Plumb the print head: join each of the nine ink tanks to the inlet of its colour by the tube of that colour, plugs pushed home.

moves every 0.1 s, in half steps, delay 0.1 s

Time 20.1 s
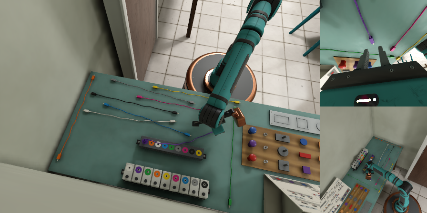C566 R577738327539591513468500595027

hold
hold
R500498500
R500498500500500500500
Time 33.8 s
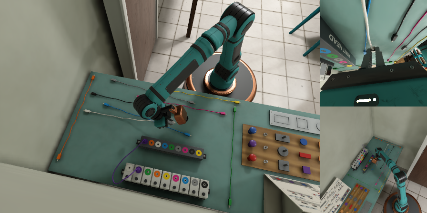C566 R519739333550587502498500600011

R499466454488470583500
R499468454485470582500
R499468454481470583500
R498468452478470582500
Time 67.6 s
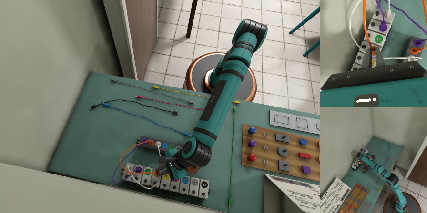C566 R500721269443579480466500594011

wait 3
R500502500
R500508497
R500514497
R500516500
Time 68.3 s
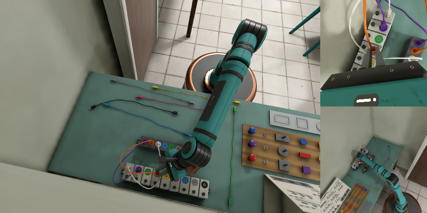C566 R500722269443579480466500594011

R501516502
R500520500
R500522500
R500522500
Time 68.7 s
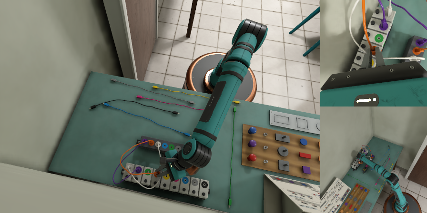C566 R500723269442579479466500594011

hold
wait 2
R498502501
R498494501
hold
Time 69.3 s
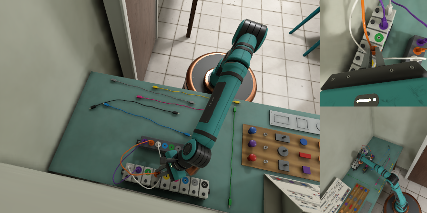C566 R500724269442579479466500594011

hold
hold
R500492500498500501510
R500492500498500501509
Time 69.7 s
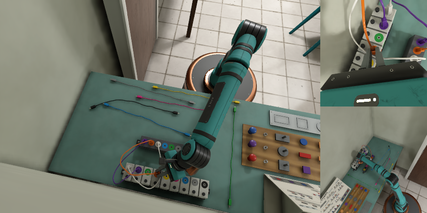C566 R500724269443580480466499594011

hold
hold
R502494503
R504486505
R509462506
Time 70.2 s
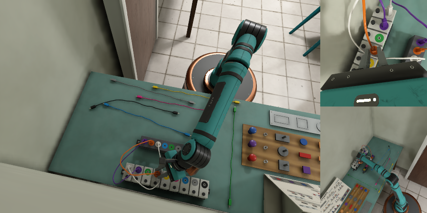C566 R500724269443579480466500594020

R516428508
R523396511
R529374513
R537374520500500497500
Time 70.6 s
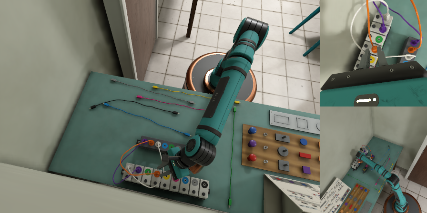C566 R503712270443579479466500594020

R547388531502502496500
R565424552503506488500
R587470576508512480500
R604510597509516471507
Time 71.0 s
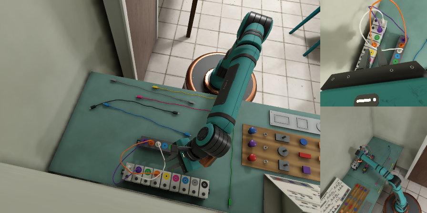C566 R511695275445582481468500595020

R617534611511518467500
R623546616509518464500
R625550619510518463500
R625552619509518461500
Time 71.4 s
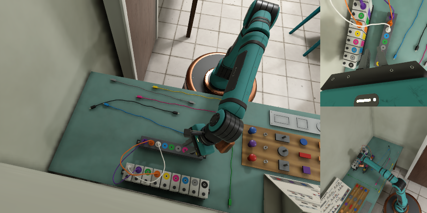C566 R531701292459591490477500597020

R625552619509520461500
R625552619506520461500
R625550619506520461500
R625550619504518460500
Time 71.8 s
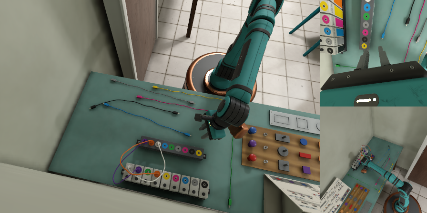C566 R552709311479598497488500599027

R625550619504518460500
R625552619504518460500
R624552620504520460500
R625552619501520460500
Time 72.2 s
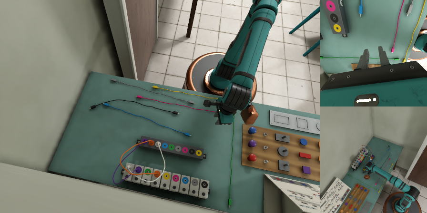C566 R572718330500600500498500600027

R624550620499520461500
R625550619499518461500
R625550619499518461500
R620554616498518462500
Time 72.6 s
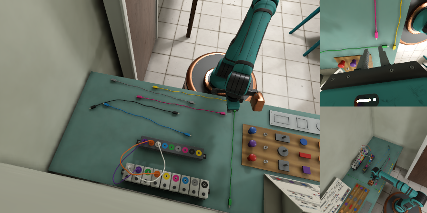C566 R593726350521598498509500600027

R613562609496518464500
R591562589496514471500
R564556562498510480500
R537540535499506488500
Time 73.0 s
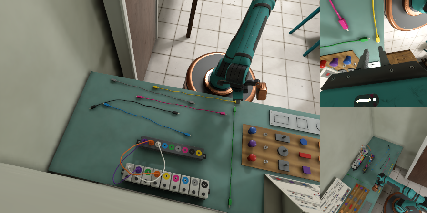C566 R611736366538592493518500598027

hold
hold
hold
hold
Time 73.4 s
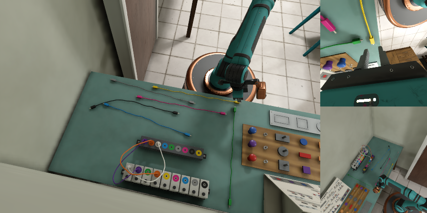C566 R614740369542591492520499598027

hold
R501502502498500494500
R501508502496500484500
R501518502492502461500
R500530500488502442500
R502538499488502435500
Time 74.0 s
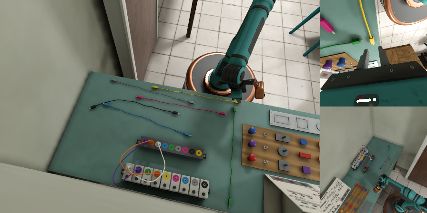C566 R614741369549587490520500598027

R500542497487502441500
R500536500492502459500
R501526502495500476500
R501514502
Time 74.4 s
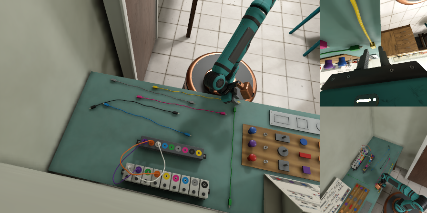C566 R614748368575564484521500598027

R501506502499500498472
hold
hold
hold
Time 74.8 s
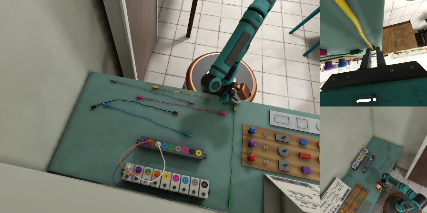C566 R614750369577561483521500598012

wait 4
R503500500
hold
hold
hold
R500500500500500500516
hold
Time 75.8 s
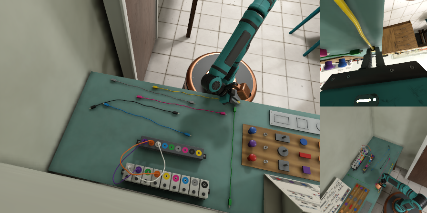C566 R614750368577561483521500598012

hold
R501498502
R501494502501500502500
R501488502
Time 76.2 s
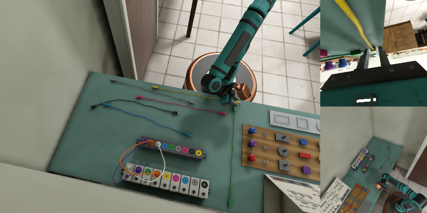C566 R614750368577561483521500598027

R501476502502500513500
R501466502505500528500
R502458503509500547500
R502454503514500564500
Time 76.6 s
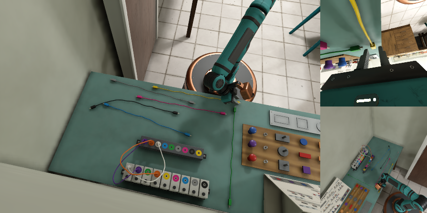C566 R614747368571568485521500598027

R502460503511500563500
R501468502509500550500
R498480501505500531500
hold
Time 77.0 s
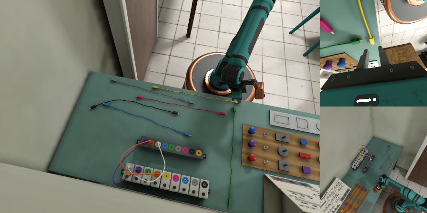C566 R615741369545589491521499598027

hold
hold
hold
R501502502498500494500
R501506502496500484500
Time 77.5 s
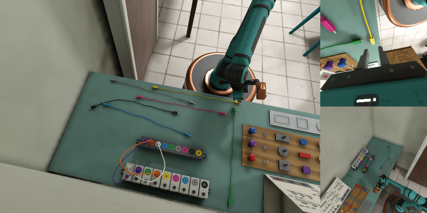C566 R614740369542591492521499598027

R503518500492500461500
R503530500488500442500
R502540499486502436500
R499542498487502441500
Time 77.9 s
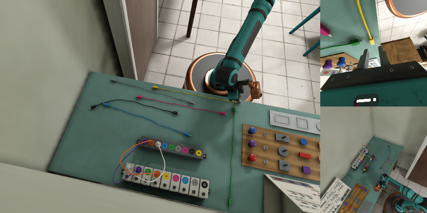C566 R615743369557582488521499598027

R500536500491502460500
R501526502495500476500
R502514503
R502506503500500497472
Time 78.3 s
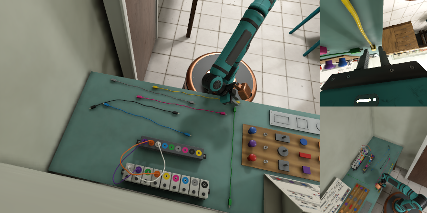C566 R614749368577562483522500598027

hold
hold
hold
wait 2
R498498501500500500516
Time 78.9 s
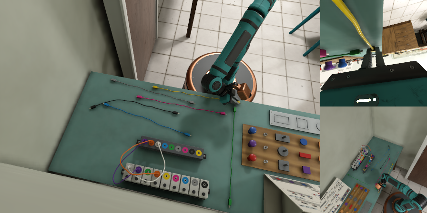C566 R615750368577561483522500598011

hold
hold
hold
R501496502
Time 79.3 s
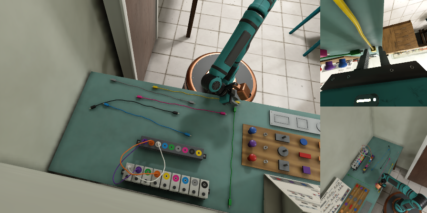C566 R614750368577561483522500598027

R501488502500500503500
R501478502501500512500
R501466502505500528500
R502458503509500547500
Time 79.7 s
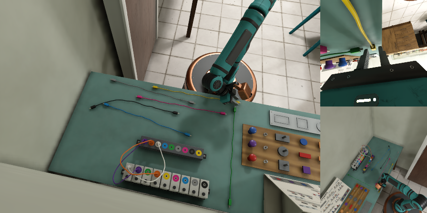C566 R614748368575564483522500598027

R504454502514500564500
R501458502512500565500
R500468500509500550500
R498480501505500531500
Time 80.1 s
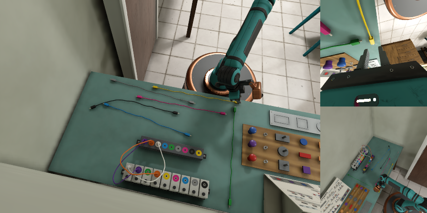C566 R615742369550586490522499598027

hold
R501496502
hold
hold
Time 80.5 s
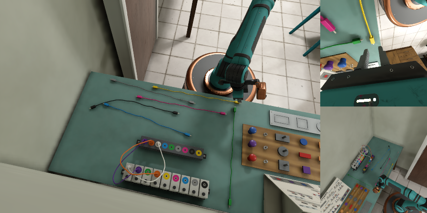C566 R614740368542591491522500598027

R501502502498500494500
R501506502496500484500
R501518502492500461500
R500530500488500442500
R500540500486500436500
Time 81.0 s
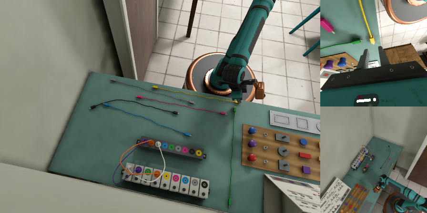C566 R615741369549587489522500598027

R497542500487500441500
R498534501491500460500
R500526503496500478500
R501514502499500491500
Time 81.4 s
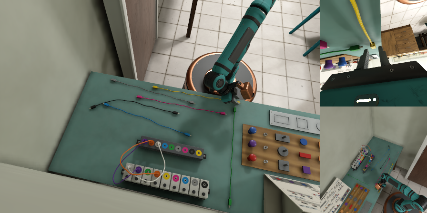C566 R614748368575564483522500598027

R502508503500500497472
hold
hold
hold
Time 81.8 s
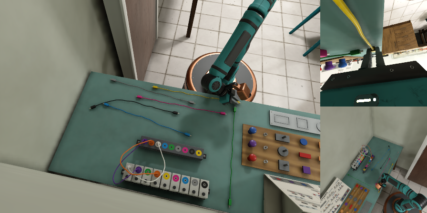C566 R614750368577561483522500598012

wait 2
R494484495501498504500
R484468484501496509500
R465446461504490522500
R447432437505484534500
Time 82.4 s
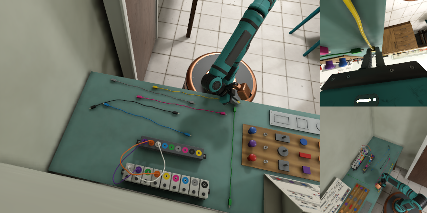C566 R613748368576563484521500598011

R433430413507478547500
R422436396505474555500
R417444385503472562500
R415448379501470566500
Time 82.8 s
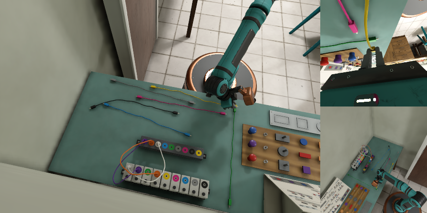C566 R603738355561579495510499600011

R414452374497470571500
R414458370494470581500
R408470362489472591500
R403480355484472600500
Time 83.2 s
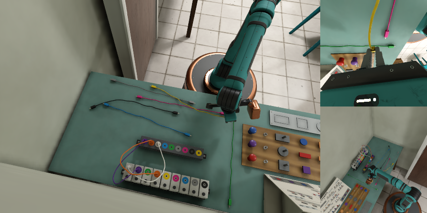C566 R588730335525597503492499600011

R392494353478474602500
R383506358477476598500
R376520372476480584500
R376528390480484568500
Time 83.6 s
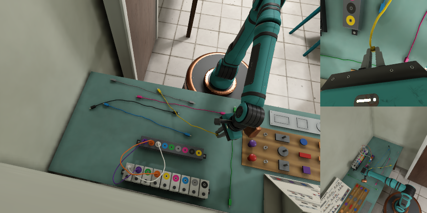C566 R570729311470595494478499598011

R403528424484490546500
R435522458490494527500
R468514483
R486508498
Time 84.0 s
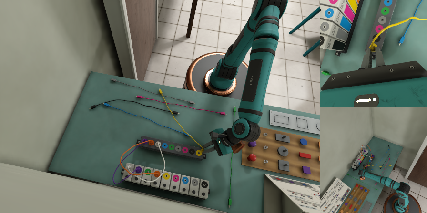C566 R553733295443580483472500596011

hold
hold
hold
hold
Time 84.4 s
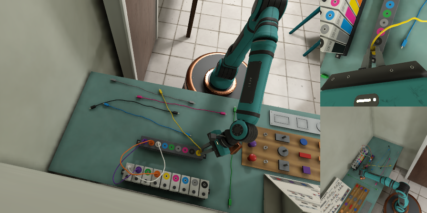C566 R552734295441579482471500596011

hold
hold
R499498506
hold
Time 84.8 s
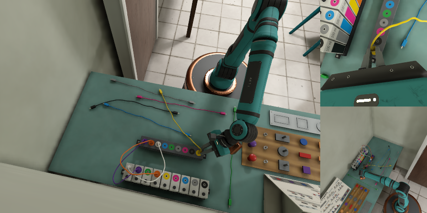C566 R552735295442579482471500596011

hold
R500496503
hold
hold
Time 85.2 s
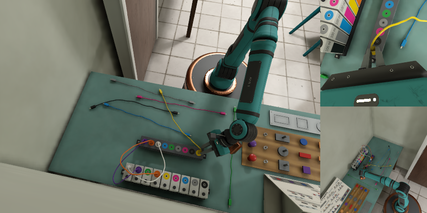C566 R551735295442579482471500596011

R500502500
R499506498
R499512498
R499514498
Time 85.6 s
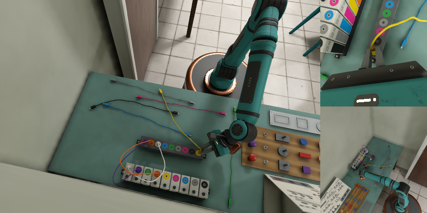C566 R551735295442579482471500596011

R500516500
R498520501
R498522501
R498522501
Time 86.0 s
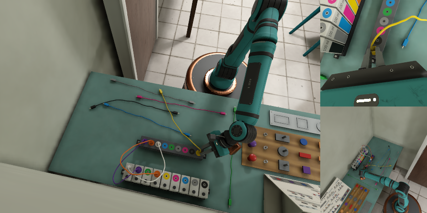C566 R551737295441579482471500596011

hold
hold
R498502501
R498494501
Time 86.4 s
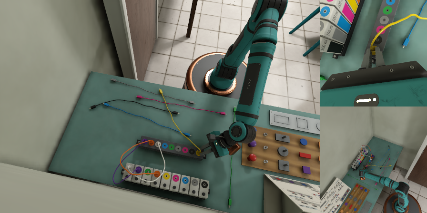C566 R551738295441578482471500596011

hold
R498492501
hold
hold
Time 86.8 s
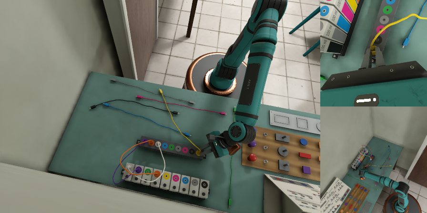C566 R551738295442580483471500596011

R498492501498500501510
R500492503500500503509
hold
R501498502
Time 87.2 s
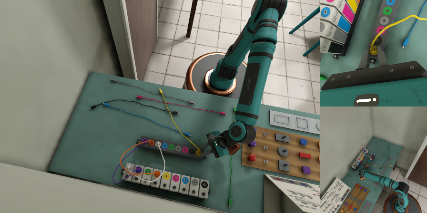C566 R551737295441579483471500596020

R507494503
R517484507
R537466520499506498500
R558448537499518496500
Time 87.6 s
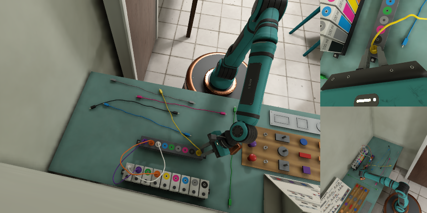C566 R553736295441579483471499596020

R554444555500542490500
R526458567502570482500
R488478575500596476500
R461494580497612472500
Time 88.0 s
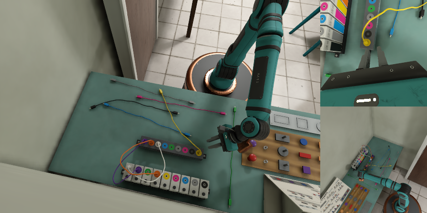C566 R560729303444583497497501600020

R450502581493618473500
R445504581490622473500
R444504582485622476507
R444504582482622478500
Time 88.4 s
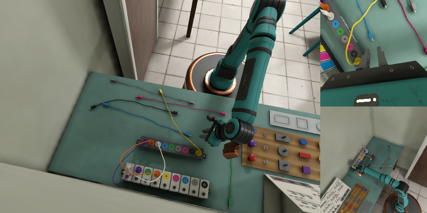C566 R553729316466591524560501580021

R444504582478620484500
R444504582473620487500
R444504582473620493500
R445504581472620498500
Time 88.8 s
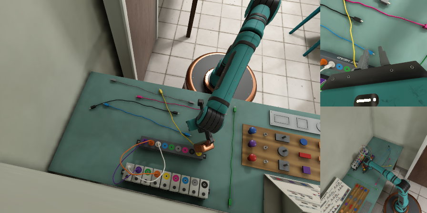C566 R543730330494596526597500523027

R446504579472620503500
R447502580471620508500
R446504579475620513500
R445504581477620519500
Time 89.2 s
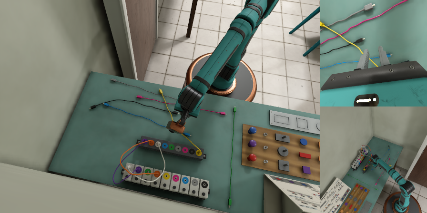C566 R534731343505599509589500454027

R444504580481618521500
R446504579484618526500
R447504580488618528500
R447506580494618529500
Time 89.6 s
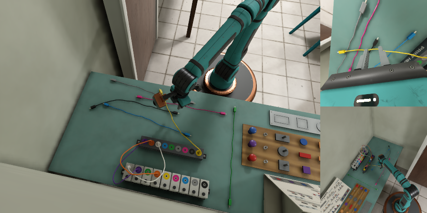C566 R525732356495600498539500408027

R447504580499620530500
R446504579505620531500
R446504579509620530500
R446504579515618528500
